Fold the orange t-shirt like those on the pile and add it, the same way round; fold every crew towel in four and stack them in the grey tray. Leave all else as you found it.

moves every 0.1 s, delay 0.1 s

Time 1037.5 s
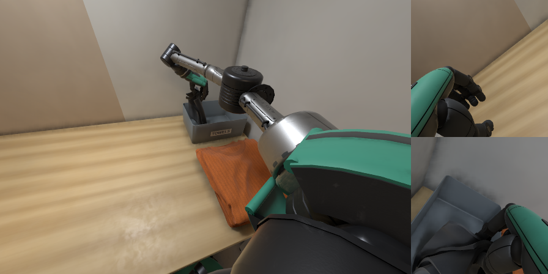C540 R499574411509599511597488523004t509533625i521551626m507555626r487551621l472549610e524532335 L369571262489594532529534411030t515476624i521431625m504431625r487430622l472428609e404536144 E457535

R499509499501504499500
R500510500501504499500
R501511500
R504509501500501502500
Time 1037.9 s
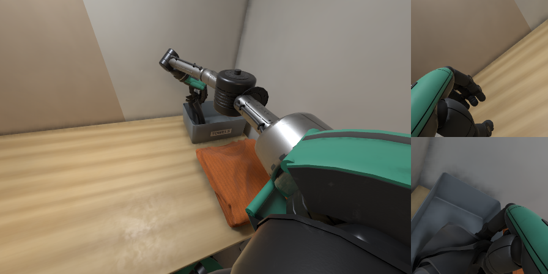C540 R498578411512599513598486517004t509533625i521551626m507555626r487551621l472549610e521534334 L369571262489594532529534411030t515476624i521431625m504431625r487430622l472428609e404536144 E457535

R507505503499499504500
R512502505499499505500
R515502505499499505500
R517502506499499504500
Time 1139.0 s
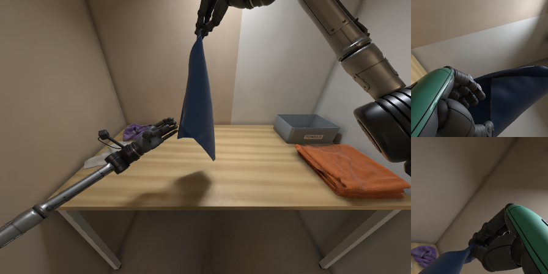C531 R497487373448577537438436545000t516543623i522551626m505547625r487547622l472549609e573520293 L469554360585450484482500402034t515478624i521428625m504428626r487428621l472426609e396574265 E500524

L506499509500513502500e514479527
L505497508500511502500e513478523
L503498505500507501500e510483517
L502499503500504501500e506489511
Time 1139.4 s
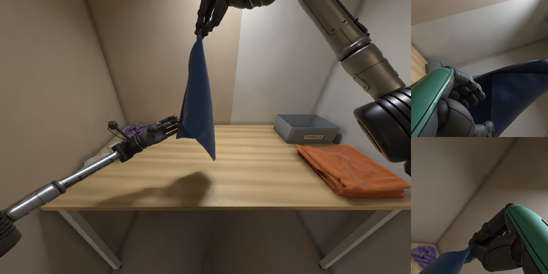C531 R497487373448577537438436545000t516543623i522551626m505547625r487547622l472549609e573520293 L470554364582452468464500407034t515478624i521428625m504428626r487428621l472426609e402566276 E500524

Le502494505
hold
L500499500500500500500
hold
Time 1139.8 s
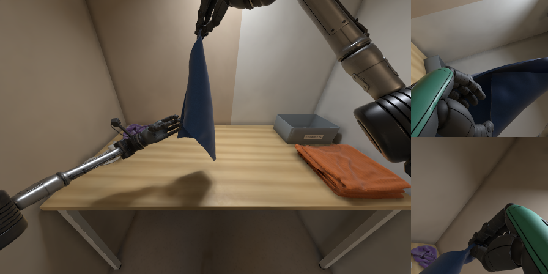C531 R497487373448577537438436545000t516543623i522551626m505547625r487547622l472549609e573520293 L471554364581453465460500408034t515478624i521428625m504428626r487428621l472426609e403563278 E500524

hold
hold
hold
hold
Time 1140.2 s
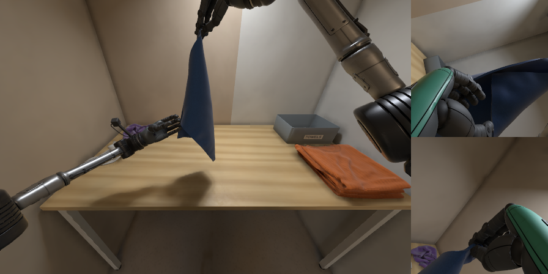C531 R497487373448577537438436545000t516543623i522551626m505547625r487547622l472549609e573520293 L471553364581453465460500408034t515478624i521428625m504428626r487428621l472426609e403563279 E500524

hold
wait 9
L506498500t500504500i500496500m500496499r500496500l500496500
L513496501t500510500i500491500m500491499r500490500l500490500
L517495501t500512500i500488500m500488499r500488500l500488500
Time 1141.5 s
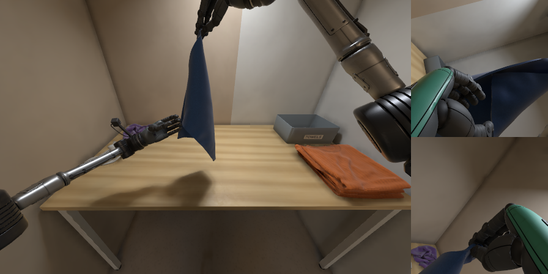C531 R497487373448577537438436545000t516543623i522551626m505547625r487547622l472549609e573520293 L471553365581453465460500408035t515478624i521427625m504428626r487428621l472425609e403563279 E500524

L518495501m500491500
L518494501
L517493501
L514494501
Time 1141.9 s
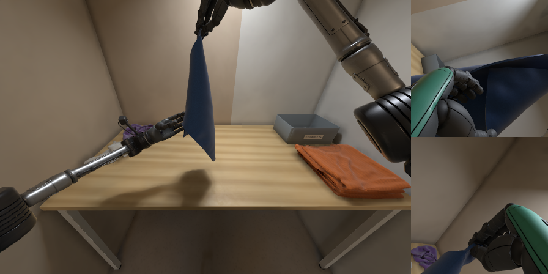C531 R497487373448577537438436545000t516543623i522551626m505547625r487547622l472549609e573520293 L479551365581453465460500408058t515490624i521416625m504416625r487416621l472414609e406563280 E500524

L513494500
L510492499
L506489498
L501487499
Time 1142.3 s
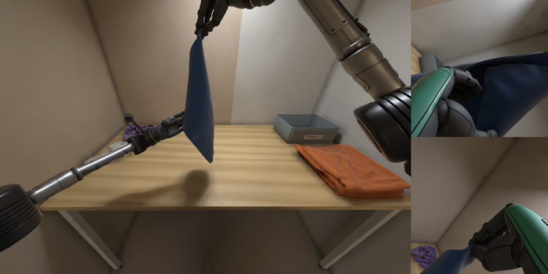C531 R497487373448577537438436545000t516543623i522551626m505547625r487547622l472549609e573520293 L484549365581453465460500408059t515490624i521416625m504416625r487416621l472413609e407562282 E500524

L499486500
L499487499
L498489499e496491500
L498493500
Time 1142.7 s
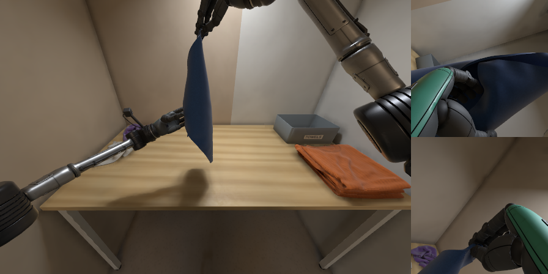C531 R497487373448577537438436545000t516543623i522551626m505547625r487547622l472549609e573520293 L484544365581453465460500408059t515490624i521416625m504416625r487416621l472413609e406560281 E500524

hold
hold
hold
hold
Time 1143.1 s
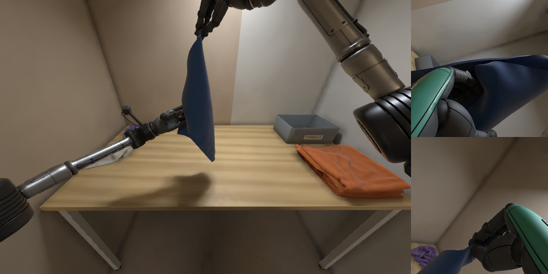C531 R497487373448577537438436545000t516543623i522551626m505547625r487547622l472549609e573520293 L484542365581453465460500408059t515490624i521416625m504416625r487416621l472413609e405559282 E500524

hold
hold
hold
hold
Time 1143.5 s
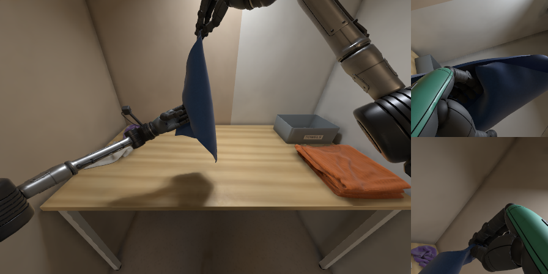C531 R497487373448577537438436545000t516543623i522551626m505547625r487547622l472549609e573520293 L484542365581453465460500408059t515490624i521416625m504416625r487416621l472413609e405559282 E500524

L495498499
L491496498
L487496497e492494497
L487496496e492493497
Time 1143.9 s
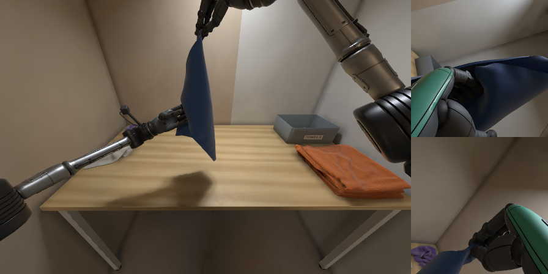C531 R497487373448577537438436545000t516543623i522551626m505547625r487547622l472549609e573520293 L482542365581453465460499408059t515490624i521416625m504416625r487416621l472413609e404558281 E500524

L485497497e492493496
L486497497e493494497
L486498498e494495497
L488498498e495497498
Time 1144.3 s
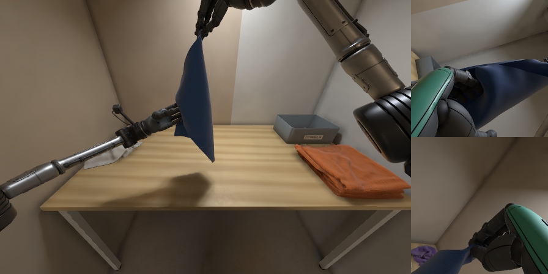C531 R497487373448577537438436545000t516543623i522551626m505547625r487547622l472549609e573520293 L476540364581453465460500408059t515490624i521416625m504416625r487416621l472413609e401555279 E500524

Le497497499
L497500499
hold
hold
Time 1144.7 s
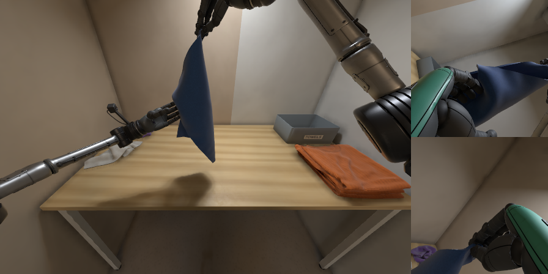C531 R497487373448577537438436545000t516543623i522551626m505547625r487547622l472549609e573520293 L473540363581453465460500408059t515490624i521416625m504416625r487416621l472413609e399554278 E500524

hold
hold
hold
hold
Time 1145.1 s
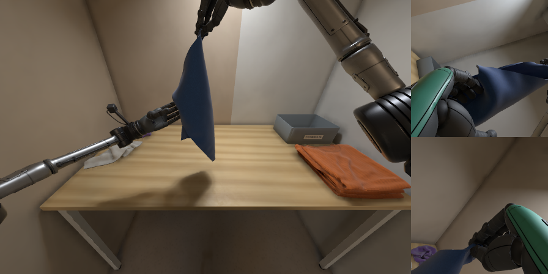C531 R497487373448577537438436545000t516543623i522551626m505547625r487547622l472549609e573520293 L473540363581453465460500408059t515490624i521416625m504416625r487416621l472413609e399554278 E500524

hold
hold
hold
hold
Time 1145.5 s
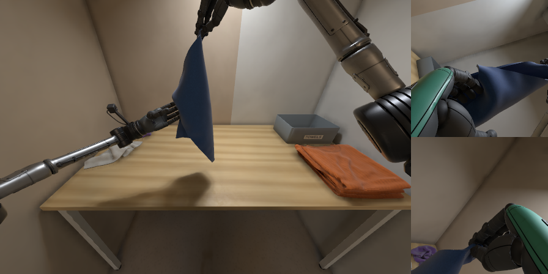C531 R497487373448577537438436545000t516543623i522551626m505547625r487547622l472549609e573520293 L473540363581453465460499408059t515490624i521416625m504416625r487416621l472413609e399554278 E500524

hold
hold
hold
hold
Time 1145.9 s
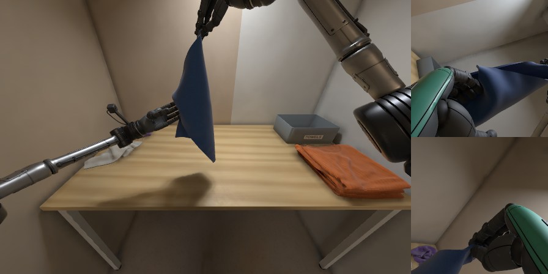C531 R497487373448577537438436545000t516543623i522551626m505547625r487547622l472549609e573520293 L473540363581453465460499408059t515490624i521416625m504416625r487416621l472413609e399554278 E500524

hold
hold
hold
hold
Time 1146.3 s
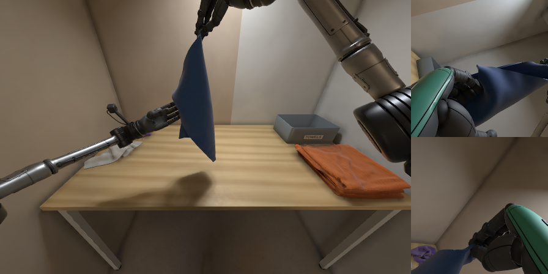C531 R497487373448577537438436545000t516543623i522551626m505547625r487547622l472549609e573520293 L473540363581453465460499408059t515490624i521416625m504416625r487416621l472413609e399554278 E500524

hold
hold
hold
hold
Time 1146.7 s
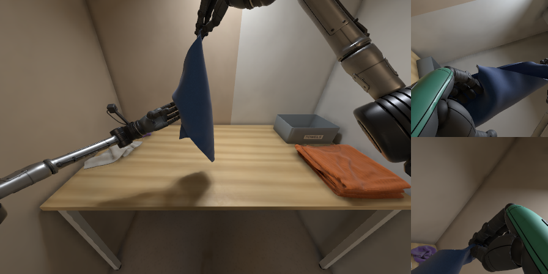C531 R497487373448577537438436545000t516543623i522551626m505547625r487547622l472549609e573520293 L473540363581453465460499408059t515490624i521416625m504416625r487416621l472413609e399554278 E500524

hold
hold
hold
hold
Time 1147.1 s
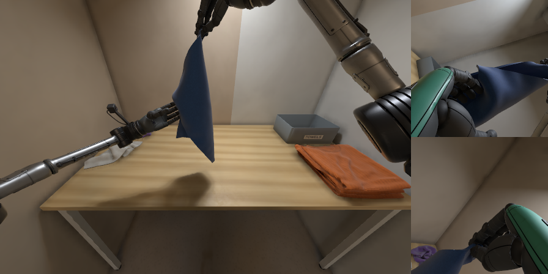C531 R497487373448577537438436545000t516543623i522551626m505547625r487547622l472549609e573520293 L473540363581453465460499408059t515490624i521416625m504416625r487416621l472413609e399554278 E500524

hold
hold
hold
hold
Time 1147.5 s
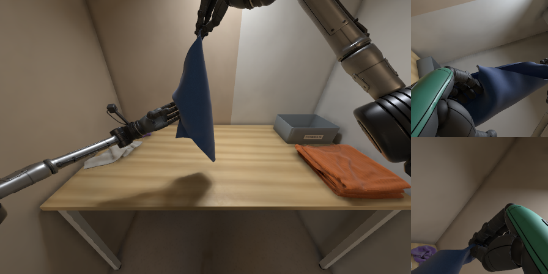C531 R497487373448577537438436545000t516543623i522551626m505547625r487547622l472549609e573520293 L473540363581453465460499408059t515490624i521416625m504416625r487416621l472413609e399554278 E500524

hold
hold
hold
hold
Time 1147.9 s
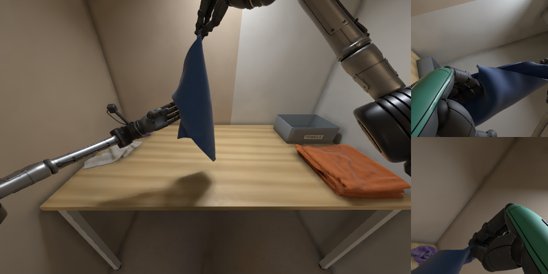C531 R497487373448577537438436545000t516543623i522551626m505547625r487547622l472549609e573520293 L473540363581453465460499408059t515490624i521416625m504416625r487416621l472413609e399554278 E500524

L501502500t500493500i500506500m500505500r500505500l500504500
L501506500t500489500i500511500m500510500r500511500l500510500
L501513499t500494500i500503500m500501500r500505500l500505500
L501518499t501481497i500508499m500504499r500504500l500505500
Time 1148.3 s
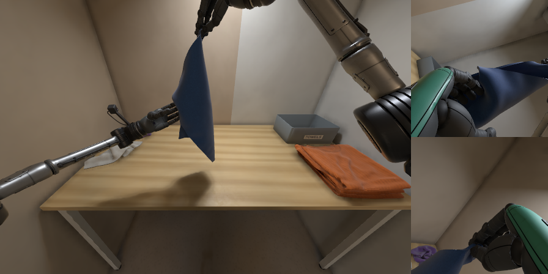C531 R497487373448577537438436545000t516543623i522551626m505547625r487547622l472549609e573520293 L473541363581453465460500408053t515487624i521419625m504418625r487418621l472416610e400555278 E500524

L501521500t500498500i500503500m500504500r500503500l500502500
L500522500t500499500i500504500m500504500l500504500
L496518498501499501500i500501501m500504501
L491513495501498501500t501490499i500505500m500501500r500503500l500504500
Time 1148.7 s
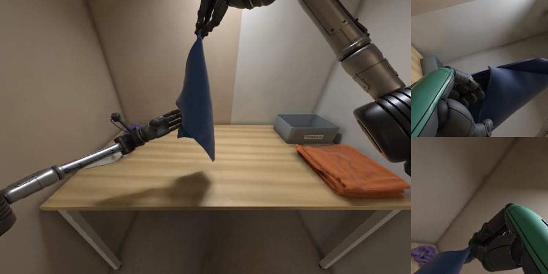C531 R497487373448577537438436545000t516543623i522551626m505547625r487547622l472549609e573520293 L473549363581453465460500408035t515477624i521427625m504425625r487426621l472423610e401558279 E500524

L481508491501497501500t502475494i499512498m500505499r500503500
L474508487501497502500t500503501i500499500m500501500r501500500l500500499
L470506485501496502500i500496501l500498500
L471504485501496502500r500498500l500498500
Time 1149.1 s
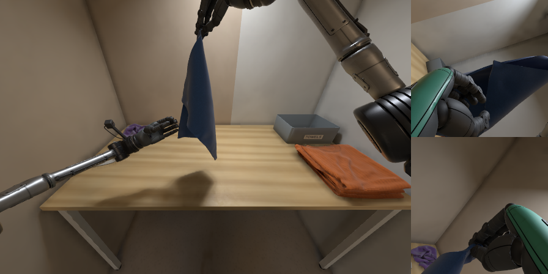C531 R497487373448577537438436545000t516543623i522551626m505547625r487547622l472549609e573520293 L467554360583455468464500407016t516463621i521434624m504429625r487429621l472427609e397559274 E500524

L473503485500497501500i500498500
L474502486500497501500
L476502486501497501500
L477501486501497500500
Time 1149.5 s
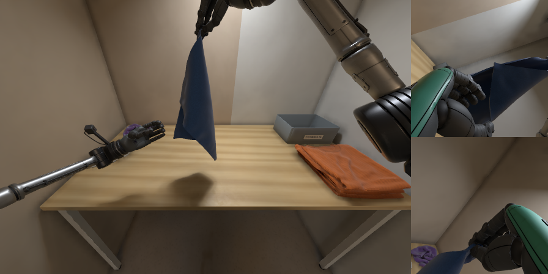C531 R497487373448577537438436545000t516543623i522551626m505547625r487547622l472549609e573520293 L455556354586457472469499405035t515479625i521428625m504428625r487427621l472425609e389558266 E500524

L480501487501498500500
L484501489500498500500
L489500493
L494499495
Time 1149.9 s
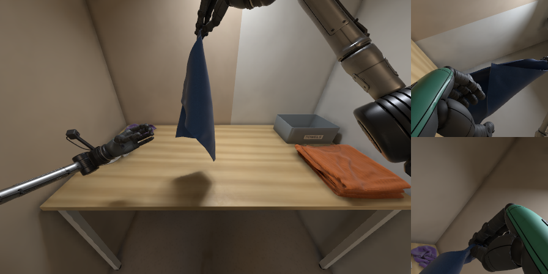C531 R497487373448577537438436545000t516543623i522551626m505547625r487547622l472549609e573520293 L448556350587457475472500404036t515479625i521428625m504428625r487427621l472425609e384556259 E500524

hold
L499500499
hold
hold
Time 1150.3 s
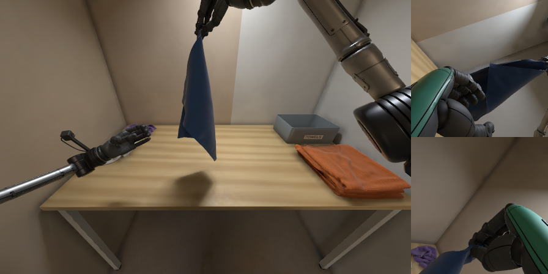C531 R497487373448577537438436545000t516543623i522551626m505547625r487547622l472549609e573520293 L445556348587457475473500404036t515479625i521428625m504428625r487427621l472425609e383556257 E500524

hold
hold
hold
hold
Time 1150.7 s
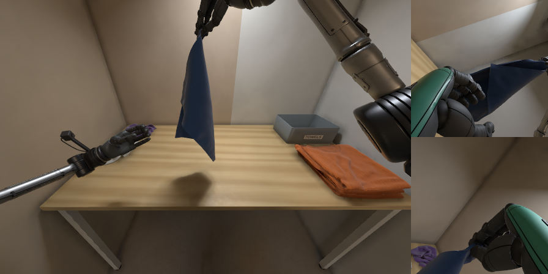C531 R497487373448577537438436545000t516543623i522551626m505547625r487547622l472549609e573520293 L445556348587457475473500404036t515479625i521428625m504428625r487427621l472425609e383556257 E500524

hold
hold
hold
hold
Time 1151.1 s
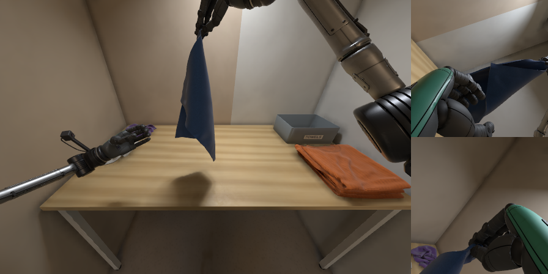C531 R497487373448577537438436545000t516543623i522551626m505547625r487547622l472549609e573520293 L445556348587457475473500404036t515479625i521428625m504428625r487427621l472425609e383556257 E500524

hold
hold
hold
hold
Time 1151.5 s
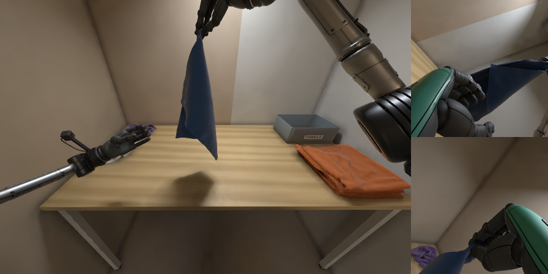C531 R497487373448577537438436545000t516543623i522551626m505547625r487547622l472549609e573520293 L445556348587457475473500404036t515479625i521428625m504428625r487427621l472425609e383556257 E500524

hold
hold
hold
hold
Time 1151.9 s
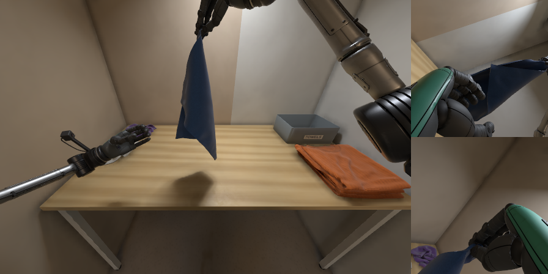C531 R497487373448577537438436545000t516543623i522551626m505547625r487547622l472549609e573520293 L445556348587457475473500404036t515479625i521428625m504428625r487427621l472425609e383556257 E500524

hold
hold
hold
hold
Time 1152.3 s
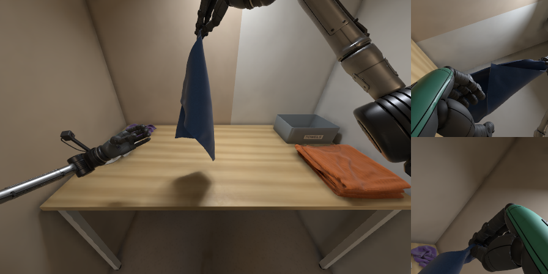C531 R497487373448577537438436545000t516543623i522551626m505547625r487547622l472549609e573520293 L445556348587457475473500404036t515479625i521428625m504428625r487427621l472425609e383556257 E500524

hold
hold
hold
hold
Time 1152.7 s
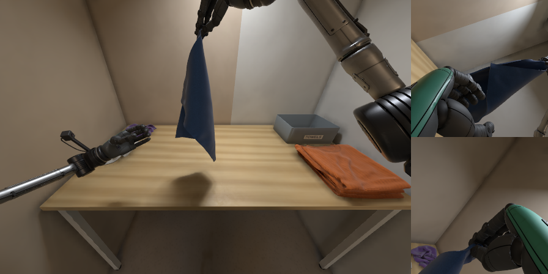C531 R497487373448577537438436545000t516543623i522551626m505547625r487547622l472549609e573520293 L445556348587457475473500404036t515479625i521428625m504428625r487427621l472425609e383556257 E500524

hold
hold
hold
hold
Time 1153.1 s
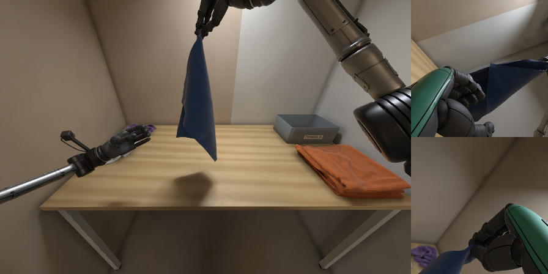C531 R497487373448577537438436545000t516543623i522551626m505547625r487547622l472549609e573520293 L445556348587457475473500404036t515479625i521428625m504428625r487427621l472425609e383556257 E500524

hold
hold
hold
hold
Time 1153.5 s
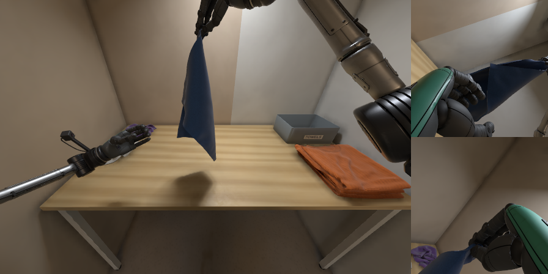C531 R497487373448577537438436545000t516543623i522551626m505547625r487547622l472549609e573520293 L445556348587457475473500404036t515479625i521428625m504428625r487427621l472425609e383556257 E500524

hold
hold
hold
hold
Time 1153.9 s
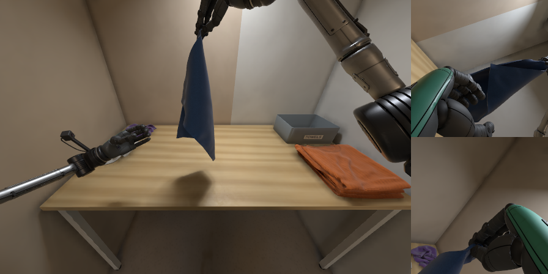C531 R497487373448577537438436545000t516543623i522551626m505547625r487547622l472549609e573520293 L445556348587457475473500404036t515479625i521428625m504428625r487427621l472425609e383556257 E500524

hold
hold
hold
hold
